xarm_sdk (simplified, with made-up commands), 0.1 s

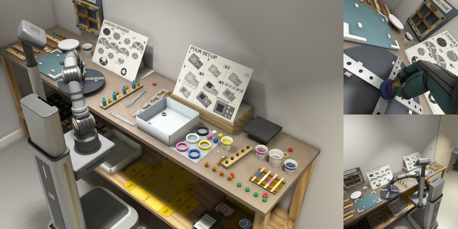R 361 404 942, 0 0 -100, 83 56 0, 8, tips 13 28 104, 20 48 105, 6 49 105. Base. Camera -863 -1423 2248, 60 52 -61, 66 -75 -1
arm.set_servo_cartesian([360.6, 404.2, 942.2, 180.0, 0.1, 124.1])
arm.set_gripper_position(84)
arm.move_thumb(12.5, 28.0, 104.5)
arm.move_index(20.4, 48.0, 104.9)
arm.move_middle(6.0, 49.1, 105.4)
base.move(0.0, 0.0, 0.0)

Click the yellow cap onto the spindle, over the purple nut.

arm.set_servo_cartesian([361.1, 404.1, 941.2, 180.0, 0.1, 124.1])
arm.set_gripper_position(0)
arm.move_thumb(14.5, 38.0, 100.5)
arm.move_index(19.3, 44.3, 103.9)
arm.move_middle(5.5, 43.3, 102.9)
base.move(0.0, -0.1, 0.0)
